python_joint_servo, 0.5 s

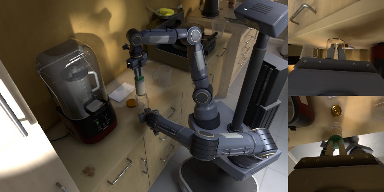R joints 43 4 43 73 -23 102 -118, 383 -365 282, 0 1 -100, -93 -38 0, 16. L joints -16 68 43 83 -15 24 -54, 392 -306 42, -13 -81 -57, 99 -16 0, 12. Torso joints 398. Base. Camera 732 514 957, -29 -70 -66, -89 44 -8
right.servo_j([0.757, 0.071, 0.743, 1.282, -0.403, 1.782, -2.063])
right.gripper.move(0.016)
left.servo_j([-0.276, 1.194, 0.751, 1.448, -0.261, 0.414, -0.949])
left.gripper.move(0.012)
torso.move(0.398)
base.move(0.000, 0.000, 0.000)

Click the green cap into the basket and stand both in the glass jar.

right.servo_j([0.766, 0.061, 0.734, 1.325, -0.399, 1.741, -2.075])
right.gripper.move(0.000)
left.servo_j([-0.273, 1.196, 0.753, 1.449, -0.261, 0.412, -0.951])
left.gripper.move(0.000)
